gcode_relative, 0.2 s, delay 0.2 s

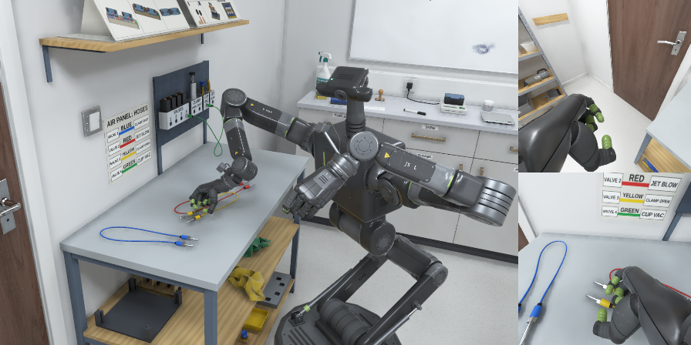R 509 -231 34, 47 23 -85, 44 -90 0, 14, tips 17 26 106, 17 67 108, 6 43 74, -10 40 66, -21 39 60. L 463 279 283, 18 -45 -88, -93 -36 0, 13, tips 17 -27 106, 17 -67 107, 6 -44 74, -10 -40 66, -22 -39 59. Base. Camera 1010 1086 792, -45 -80 -39, -88 47 4

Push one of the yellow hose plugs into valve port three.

T1 G91 G1 X-1.9 Y-3.0 Z-3.0 A0.0 B0.1 C-0.5 S14.2
